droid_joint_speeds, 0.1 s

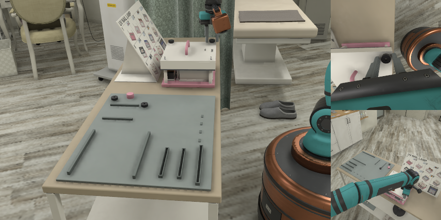R joints 0 -5 112 0 73 -125, 594 3 137, 0 1 -100, -82 -58 -1, 35. Camera -35 1363 610, 48 -73 -48, -85 -53 -5

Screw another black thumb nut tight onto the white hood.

[0.00, -0.01, 0.00, 0.00, 0.01, 0.24, 0.68]
